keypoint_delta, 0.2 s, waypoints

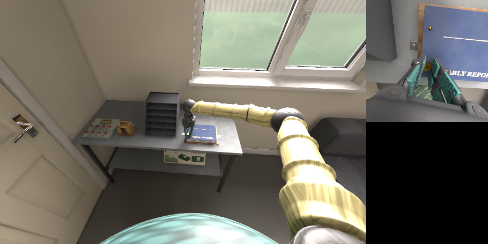R 39 745 688, 0 100 0, 95 0 -30, 17. Base. Head -11 43. Camera 808, 0 68 73, 100 0 0

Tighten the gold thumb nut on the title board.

R499501500521501503480501498 B500500500
